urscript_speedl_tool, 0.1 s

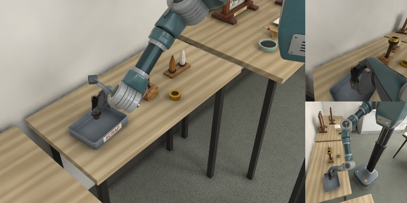R -209 796 911, -61 79 9, 14 0 99, 19, tips 15 29 124, 24 63 125, 6 63 125, -10 43 56, -22 42 51. Base. Camera 892, -2 65 76, 100 3 0

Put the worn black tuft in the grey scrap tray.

speedl(in_tool([-0.055, 0.001, 0.071, 0.00, 0.00, 0.00]), a=5)
rq_move(244)
set_thumb([0.000, 0.000, 0.000])
set_index([0.000, 0.000, 0.000])
set_middle([0.000, 0.000, 0.000])
set_ring([0.000, 0.000, 0.000])
set_little([0.000, 0.000, 0.000])
set_base([0.000, 0.000, 0.00])
